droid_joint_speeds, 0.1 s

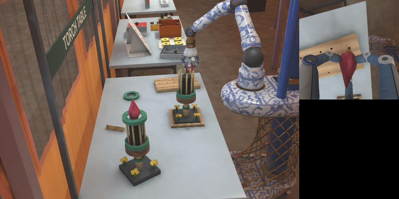R joints 88 41 54 108 -43 53 -150, 361 -327 105, 0 -2 -100, -74 67 -2, 35, tips 0 -29 132, 21 12 132, -21 11 132. Torso joints 529. Base. Camera 618 1648 985, 1 -87 -49, -100 2 -6

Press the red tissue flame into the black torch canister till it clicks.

[0.06, -0.36, 0.33, 0.16, 0.33, 0.18, -0.02, 0.86, 0.000, 0.000, 0.000, 0.000, 0.000, 0.000, 0.000, 0.000, 0.000, 0.000, 0.000, 0.000, 0.00]
